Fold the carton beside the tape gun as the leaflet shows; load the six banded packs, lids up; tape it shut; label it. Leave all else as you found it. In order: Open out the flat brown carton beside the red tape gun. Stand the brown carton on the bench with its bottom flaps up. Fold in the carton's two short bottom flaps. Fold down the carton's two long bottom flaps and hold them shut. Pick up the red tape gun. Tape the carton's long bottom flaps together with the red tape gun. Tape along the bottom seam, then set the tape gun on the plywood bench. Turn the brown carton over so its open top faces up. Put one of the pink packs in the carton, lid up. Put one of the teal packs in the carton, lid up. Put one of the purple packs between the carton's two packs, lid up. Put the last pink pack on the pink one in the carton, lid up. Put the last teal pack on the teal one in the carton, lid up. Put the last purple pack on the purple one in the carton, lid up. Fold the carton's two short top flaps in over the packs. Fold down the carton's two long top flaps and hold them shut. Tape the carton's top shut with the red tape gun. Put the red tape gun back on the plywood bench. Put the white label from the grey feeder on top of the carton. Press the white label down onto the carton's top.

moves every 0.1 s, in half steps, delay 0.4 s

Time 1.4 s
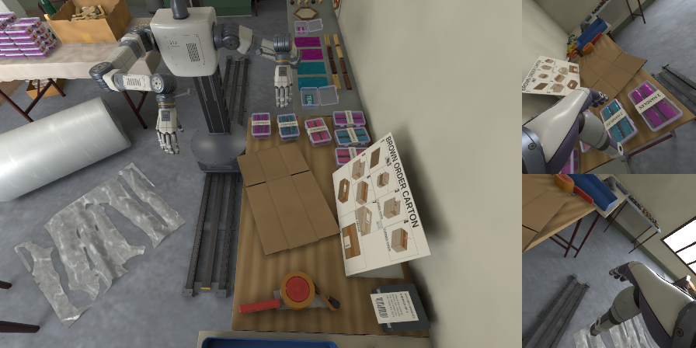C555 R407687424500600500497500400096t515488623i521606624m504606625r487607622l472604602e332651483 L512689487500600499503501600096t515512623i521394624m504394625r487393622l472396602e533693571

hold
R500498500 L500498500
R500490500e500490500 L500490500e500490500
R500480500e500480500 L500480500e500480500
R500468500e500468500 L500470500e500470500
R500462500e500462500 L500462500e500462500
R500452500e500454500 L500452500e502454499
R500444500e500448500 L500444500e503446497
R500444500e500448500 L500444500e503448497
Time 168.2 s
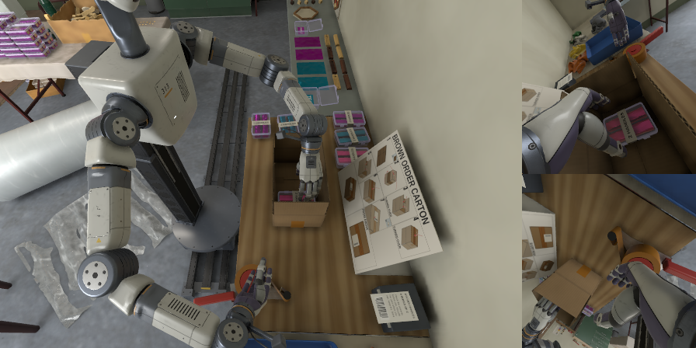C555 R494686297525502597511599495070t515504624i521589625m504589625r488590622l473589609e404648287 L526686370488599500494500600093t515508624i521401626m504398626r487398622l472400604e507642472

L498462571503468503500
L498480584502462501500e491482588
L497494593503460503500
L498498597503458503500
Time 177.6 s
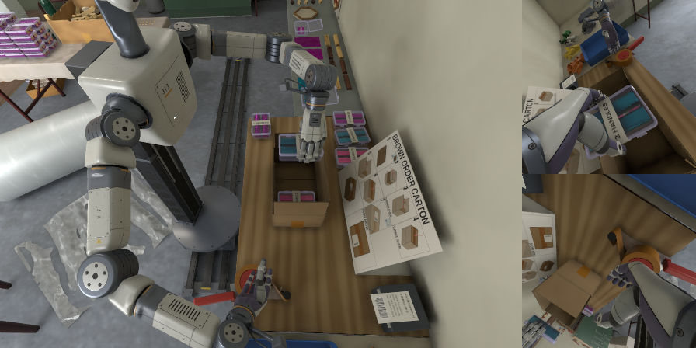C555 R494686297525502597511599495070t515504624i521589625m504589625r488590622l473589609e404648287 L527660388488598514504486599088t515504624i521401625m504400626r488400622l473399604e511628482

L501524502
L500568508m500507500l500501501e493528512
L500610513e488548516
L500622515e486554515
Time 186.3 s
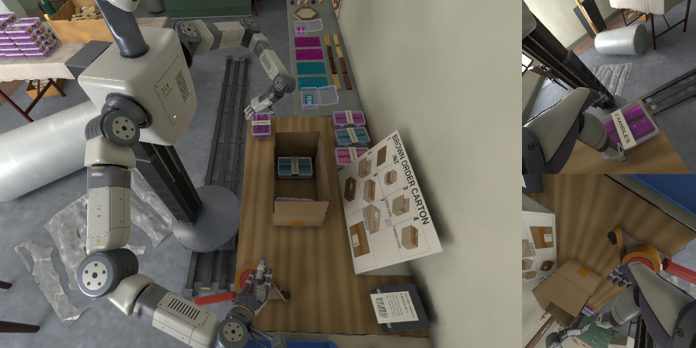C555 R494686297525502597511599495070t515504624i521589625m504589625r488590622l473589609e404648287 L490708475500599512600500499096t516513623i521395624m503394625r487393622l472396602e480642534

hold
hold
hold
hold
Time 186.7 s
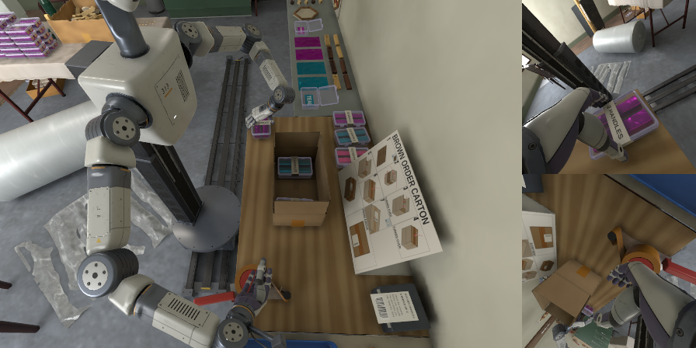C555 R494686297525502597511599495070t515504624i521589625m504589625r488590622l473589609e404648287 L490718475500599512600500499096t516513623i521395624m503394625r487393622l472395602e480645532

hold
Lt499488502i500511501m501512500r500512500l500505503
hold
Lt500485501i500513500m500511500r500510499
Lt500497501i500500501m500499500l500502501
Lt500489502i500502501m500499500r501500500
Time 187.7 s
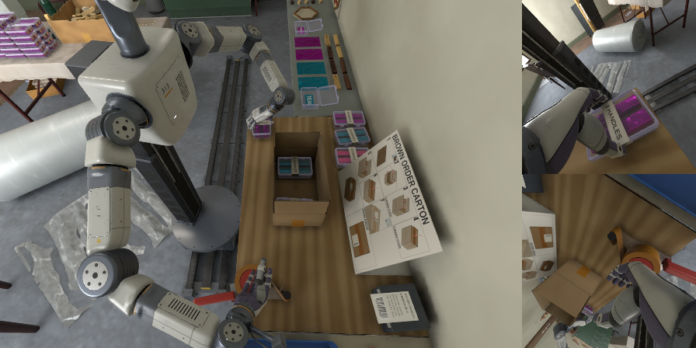C555 R494686297525502597511599495070t515504624i521589625m504589625r488590622l473589609e404648287 L491718475500599512600500499089t515506624i521402626m504402625r487404621l473404607e481645532

hold
Li500511502r501503500
hold
L500478500
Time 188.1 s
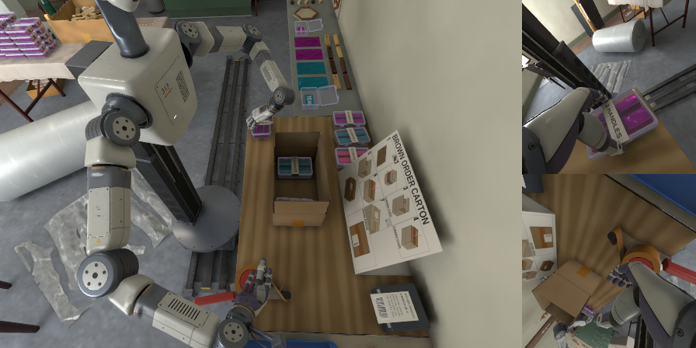C555 R494686297525502597511599495070t515504624i521589625m504589625r488590622l473589609e404648287 L491718475500599512600500499087t515503625i521402625m504402625r487402622l473405607e481645532

L499442498
L505412490500494500500
L512398478500486500500
L520396463502476499500
L525396451502470499500
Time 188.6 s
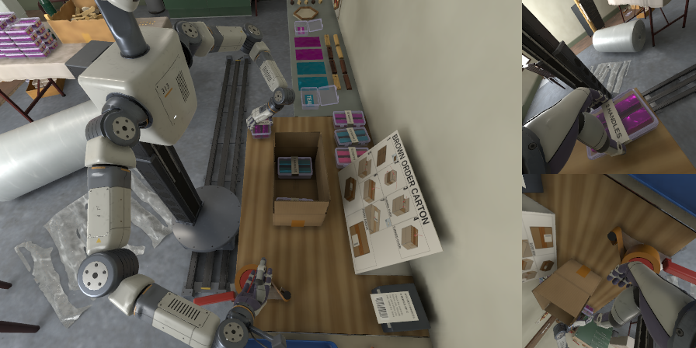C555 R494686297525502597511599495070t515504624i521589625m504589625r488590622l473589609e404648287 L490716475500599512600500499086t516503625i521402626m504402625r488402621l473405607e481643533

L529396443500466500500e530474481
L531398443500466500500e533472478
L531398443500466500500
L530400441500464500500
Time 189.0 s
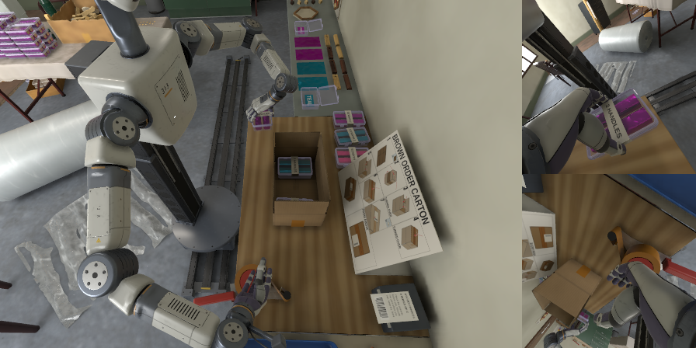C555 R494686297525502597511599495070t515504624i521589625m504589625r488590622l473589609e404648287 L492699471499599512600500507086t516503625i521402626m504402625r488402621l473405607e482639534

L531408436500464500500
L532420432500462500500t499482502r500504501
L533436428500462500500
L533452421500462500500
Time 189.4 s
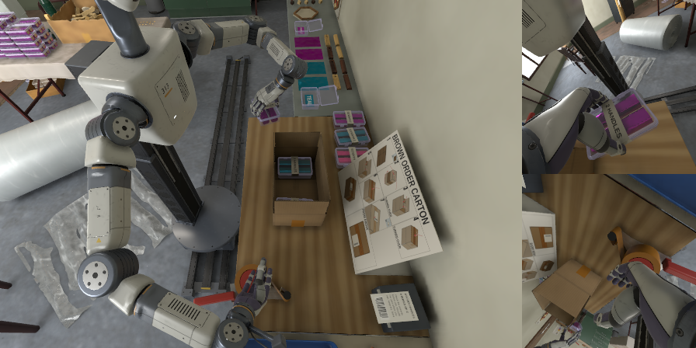C555 R494686297525502597511599495070t515504624i521589625m504589625r488590622l473589609e404648287 L498679460497599512596499529086t516503625i521402626m504402625r488402621l473405607e488634530

L535468414500460500500e534492452
L534482411500460500500e532490453
L534492406499458498500
L534496406499458498500
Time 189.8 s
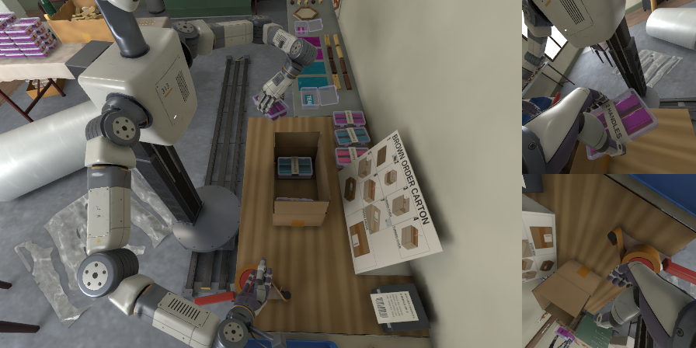C555 R494686297525502597511599495070t515504624i521589625m504589625r488590622l473589609e404648287 L504663446493599511584500554087t515504625i521402626m504402625r487403622l473405607e496630521

L534498404499458498500
L534498404498458499500
L536498404498458499500
L536498404499458498500
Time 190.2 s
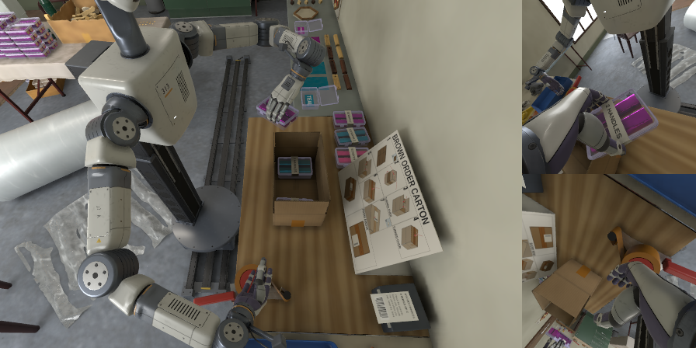C555 R494686297525502597511599495070t515504624i521589625m504589625r488590622l473589609e404648287 L510659431491599509569500573087t515504625i521402626m504402625r487403622l473405607e501629513

L536498406499458498500e520488442
L534498404499458498500
L536498404499458498500
L534498404499458498500
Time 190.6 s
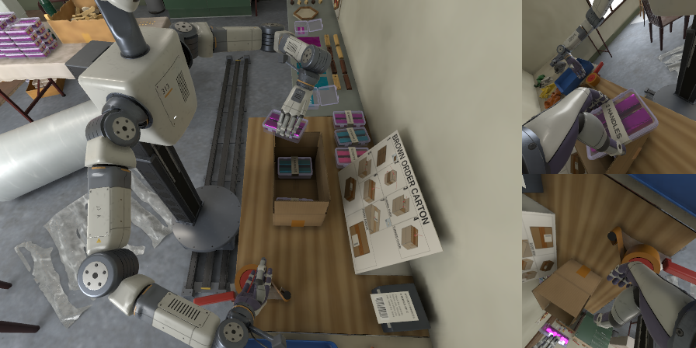C555 R494686297525502597511599495070t515504624i521589625m504589625r488590622l473589609e404648287 L516658412489599506546500589087t515504625i521402626m504402625r487403622l473405607e506630502

L529498422499466498500
L515498458499480498500
hold
hold
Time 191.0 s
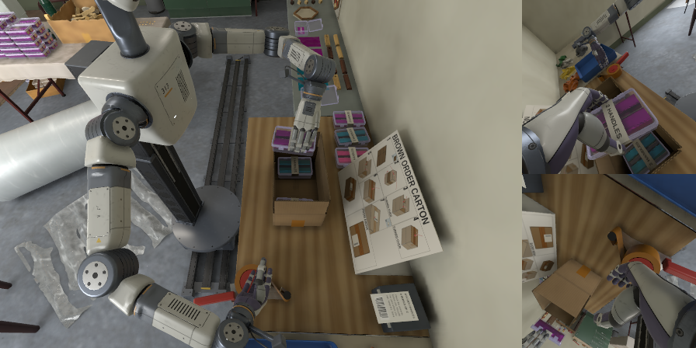C555 R494686297525502597511599495070t515504624i521589625m504589625r488590622l473589609e404648287 L524658391487599502516500599087t515504625i521402626m504402625r487403622l473405607e510627487

hold
hold
hold
L500544500
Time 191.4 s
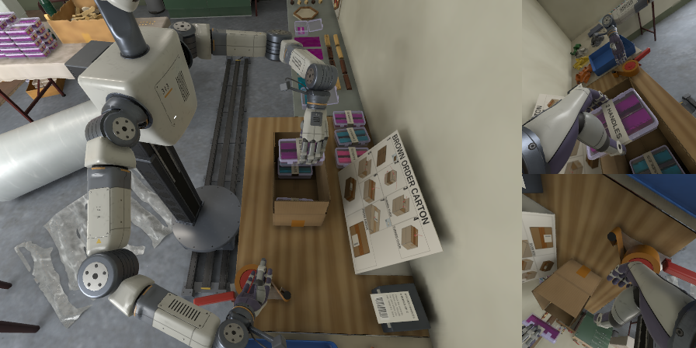C555 R494686297525502597511599495070t515504624i521589625m504589625r488590622l473589609e404648287 L526658383487599501504500600087t515504625i521402626m504402625r487403622l473405607e511626483

L500588500e492542502
L501620502t501482501i499511501r500503500e489554503
L502616499e488550502
L500618500
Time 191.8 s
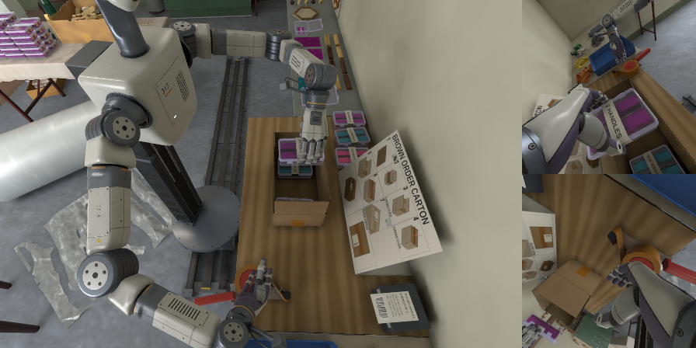C555 R494686297525502597511599495070t515504624i521589625m504589625r488590622l473589609e404648287 L526658383488599500504500600087t515504625i521402626m504402625r487403622l473405607e510627483

L498616499
L498614501
L498608501
L499596502
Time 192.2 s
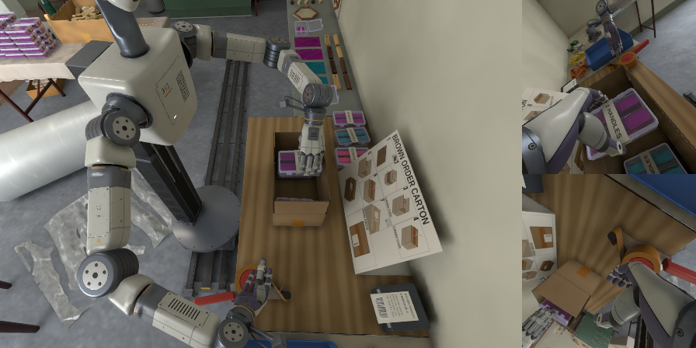C555 R494686297525502597511599495070t515504624i521589625m504589625r488590622l473589609e404648287 L527677383488599501504500600086t515504625i521402625m504402625r487403622l473405607e509635484

L500580500e486532489
L500560500
L500540500
L500520500
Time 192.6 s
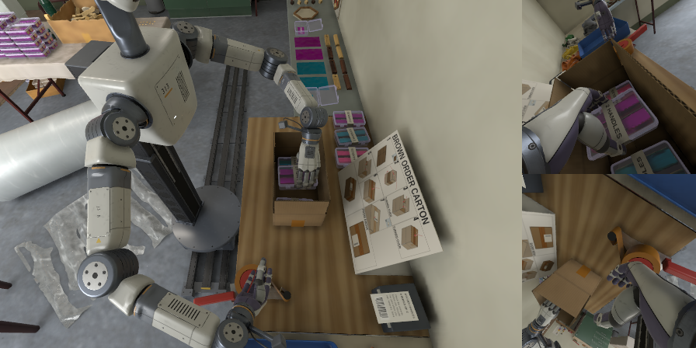C555 R494686297525502597511599495070t515504624i521589625m504589625r488590622l473589609e404648287 L527699383488599501504500600086t516504624i520403625m504402625r487403622l473405607e505646483

Lt499482502m501505501r500504501
hold
L500498500
L500498500500502500500i500510502r500502500
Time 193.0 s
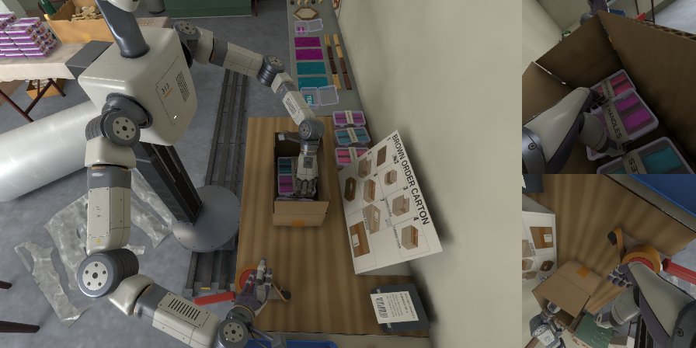C555 R494686297525502597511599495070t515504624i521589625m504589625r488590622l473589609e404648287 L527712383488599501504500600086t516504624i520403625m504402625r487403622l473405607e503652481

hold
hold
hold
L500500500t500491501i500505501m500502500r500502500
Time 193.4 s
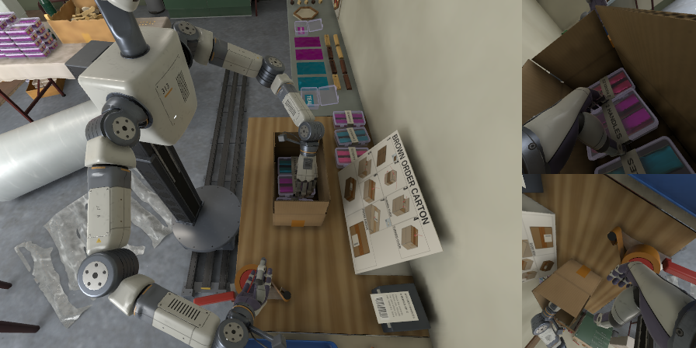C555 R494686297525502597511599495070t515504624i521589625m504589625r488590622l473589609e404648287 L527713383488599500504500600086t515504625i520403625m504403626r487403622l473405607e503652481

Lt501500500i500500499m500501500r500500501
Lt500502500i500498500m500498500r500498500l500499500
Lt500503500i500497500m500496500r500496500l500496499
hold
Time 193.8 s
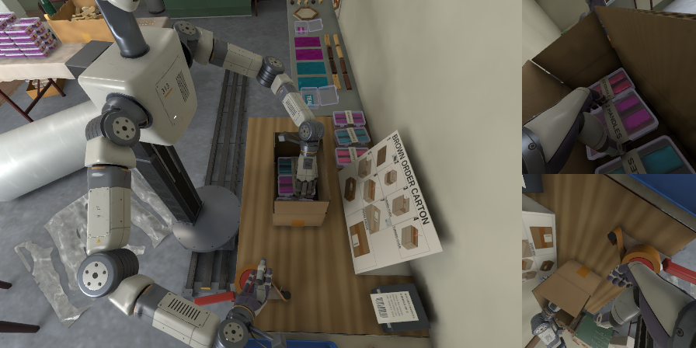C555 R494686297525502597511599495070t515504624i521589625m504589625r488590622l473589609e404648287 L527713383488599501505500600087t515504625i521402626m504402626r487403622l473405607e503652480

Li500498500
Li500499500m500497500r500499500
hold
Lm500497500
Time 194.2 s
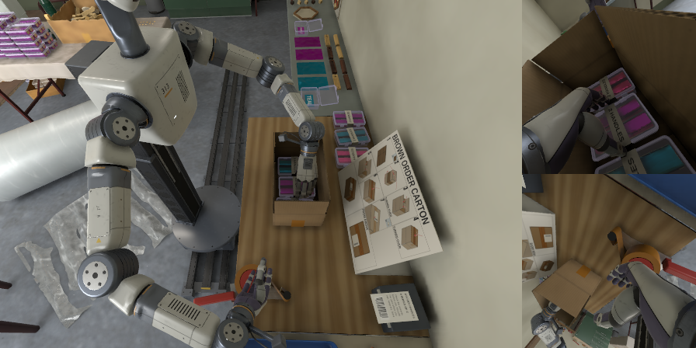C555 R494686297525502597511599495070t515504624i521589625m504589625r488590622l473589609e404648287 L527713383488599501505500600093t515508624i521399626m504400626r487399622l473403606e503652480

Lm500497500
hold
Lm500497500
L500476500m500496500
L499432502
L501392504499500498500t500501500m500499499r500498500l500497498
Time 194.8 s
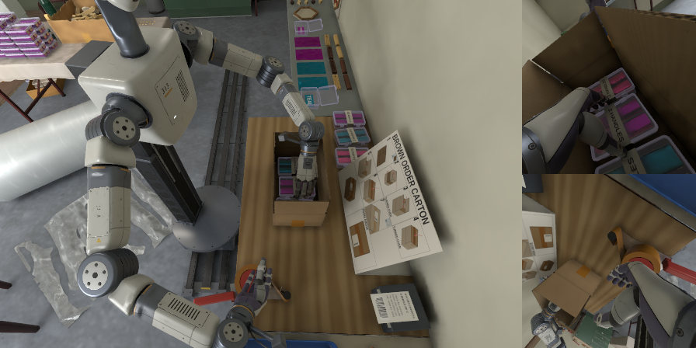C555 R494686297525502597511599495070t515504624i521589625m504589625r488590622l473589609e404648287 L527712383488599500505500600094t515508624i521398625m505399626r487398622l473403606e503652480

L500378506l500493496e522440525
L500378508499498498500t500501500i500499500l499493496
L502378508501498498500t500501500l499494497
L507388515r501500500l498497499
L514402525501500498500l499498499
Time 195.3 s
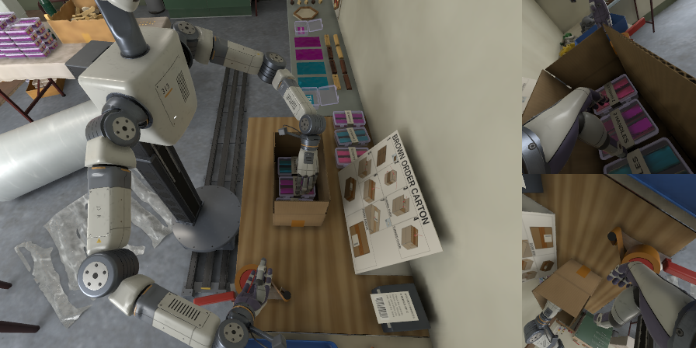C555 R494686297525502597511599495070t515504624i521589625m504589625r488590622l473589609e404648287 L527702384488599500505500600096t515508624i521398625m505396626r487398622l473403606e504648483

L523424543499500496500
L535444561499500496500e499468544
L546466578500500494500e493474554
L555484592500500494500
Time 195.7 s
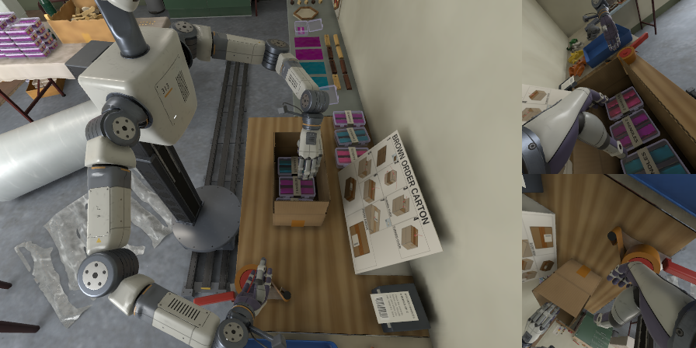C555 R494686297525502597511599495070t515504624i521589625m504589625r488590622l473589609e404648287 L527676386490600501504500600096t515509624i521398626m505396625r487396622l472397603e508634488

L559496599500500492500
L563502604500500492500
L563502606502500491500
L563500604500500494500
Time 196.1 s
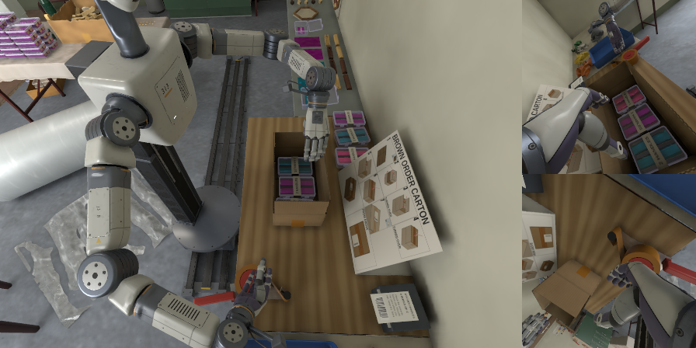C555 R494686297525502597511599495070t515504624i521589625m504589625r488590622l473589609e404648287 L534666398494600500504500600096t515509624i521398626m505396625r488396622l472397603e507630498

L563500604500500494500e480490546
L562502602500500492500
L562508590502500491500
L560522568502500491500
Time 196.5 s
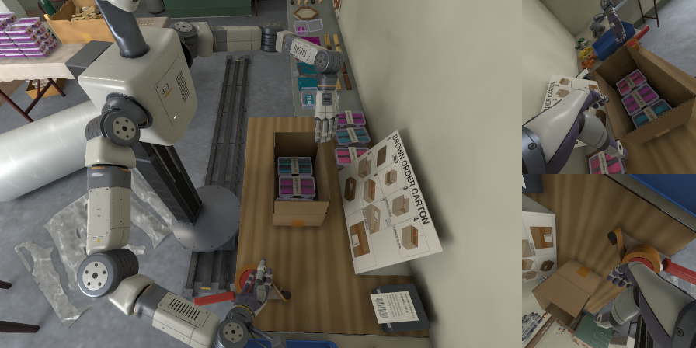C555 R494686297525502597511599495070t515504624i521589625m504589625r488590622l473589609e404648287 L547666418500600500504500600096t515509624i521398626m505396625r488396622l472397603e503630509

L558538535500500492500
L554558500500500492500
L554576471500500492500
L550588452502500491500
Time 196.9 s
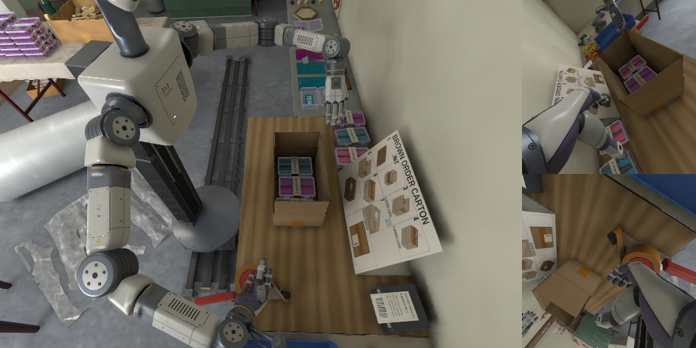C555 R494686297525502597511599495070t515504624i521589625m504589625r488590622l473589609e404648287 L557666435504600500504500600096t515509624i521398626m505396625r488396622l472397603e500629514

L541574454
L521540473
L508510491
hold
